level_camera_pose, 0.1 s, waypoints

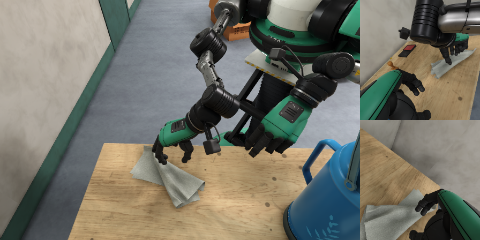R -43 507 317, -3 100 -5, -100 -2 7, 38, tips 15 20 124, 23 74 125, 6 73 125, -10 40 66, -21 39 59. L 165 441 315, -21 97 7, 67 10 74, 37, tips 15 -21 124, 24 -73 125, 6 -73 125, -10 -40 66, -22 -39 59. Camera 1464, -4 74 67, 100 5 0
R489627329497600495400498507038t500500500i500500500m500500500r500500500l500500500 L541610329479597507567510574037t500500500i500500500m500500500r500500500l500500500

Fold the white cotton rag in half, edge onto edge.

R490628329499600499401500515038t500501500l501500499 L541610329478597506567510574037i500501500
